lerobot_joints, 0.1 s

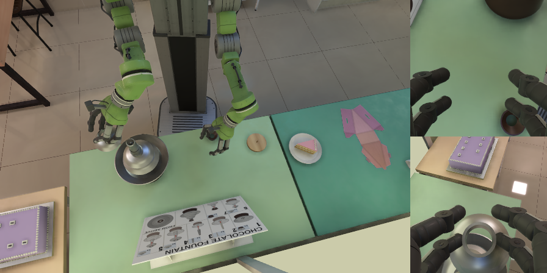R joints -20 -22 83 62 85 133 -81, 531 -221 1148, 38 -60 -71, -85 -53 0, 27, tips 19 -21 146, 18 22 147, -18 25 147, -18 -25 147. L joints 9 -29 56 76 65 -112 61, 471 141 930, 25 -44 -86, -87 -50 0, 64, tips 19 40 147, 18 -40 146, -18 -40 147, -18 40 146. Torso joints 806. Base. Camera 829 100 1820, -40 2 -92, -1 100 3
{"right_j1.pos": -19.7, "right_j2.pos": -21.6, "right_j3.pos": 83.2, "right_j4.pos": 62.0, "right_j5.pos": 85.3, "right_j6.pos": 133.1, "right_j7.pos": -81.4, "right_grip.pos": 22, "right_thumb_x.pos": 18.7, "right_thumb_y.pos": -21.4, "right_thumb_z.pos": 146.3, "right_index_x.pos": 18.4, "right_index_y.pos": 22.1, "right_index_z.pos": 146.7, "right_middle_x.pos": -18.4, "right_middle_y.pos": 25.5, "right_middle_z.pos": 147.2, "right_ring_x.pos": -18.4, "right_ring_y.pos": -25.2, "right_ring_z.pos": 147.0, "left_j1.pos": 9.3, "left_j2.pos": -29.1, "left_j3.pos": 56.1, "left_j4.pos": 76.4, "left_j5.pos": 64.8, "left_j6.pos": -112.0, "left_j7.pos": 60.9, "left_grip.pos": 51, "left_thumb_x.pos": 18.6, "left_thumb_y.pos": 40.1, "left_thumb_z.pos": 146.6, "left_index_x.pos": 18.4, "left_index_y.pos": -39.8, "left_index_z.pos": 146.3, "left_middle_x.pos": -18.4, "left_middle_y.pos": -39.9, "left_middle_z.pos": 146.7, "left_ring_x.pos": -18.4, "left_ring_y.pos": 40.1, "left_ring_z.pos": 146.3, "t1.pos": 806.4, "forward.pos": 0.0, "left.pos": 0.0, "turn_left.pos": 0.0}

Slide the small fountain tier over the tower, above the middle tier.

{"right_j1.pos": -26.5, "right_j2.pos": -13.0, "right_j3.pos": 81.8, "right_j4.pos": 51.0, "right_j5.pos": 73.6, "right_j6.pos": 144.3, "right_j7.pos": -78.5, "right_grip.pos": 22, "right_thumb_x.pos": 18.7, "right_thumb_y.pos": -21.4, "right_thumb_z.pos": 146.3, "right_index_x.pos": 18.4, "right_index_y.pos": 22.1, "right_index_z.pos": 146.6, "right_middle_x.pos": -18.4, "right_middle_y.pos": 4.5, "right_middle_z.pos": 140.1, "right_ring_x.pos": -18.4, "right_ring_y.pos": -5.2, "right_ring_z.pos": 141.0, "left_j1.pos": 9.3, "left_j2.pos": -28.9, "left_j3.pos": 56.0, "left_j4.pos": 76.3, "left_j5.pos": 64.8, "left_j6.pos": -111.9, "left_j7.pos": 60.8, "left_grip.pos": 51, "left_thumb_x.pos": 18.6, "left_thumb_y.pos": 39.8, "left_thumb_z.pos": 146.6, "left_index_x.pos": 18.4, "left_index_y.pos": -39.6, "left_index_z.pos": 146.3, "left_middle_x.pos": -18.4, "left_middle_y.pos": -39.4, "left_middle_z.pos": 146.9, "left_ring_x.pos": -18.4, "left_ring_y.pos": 40.3, "left_ring_z.pos": 146.3, "t1.pos": 806.7, "forward.pos": -0.2, "left.pos": 0.2, "turn_left.pos": 0.0}
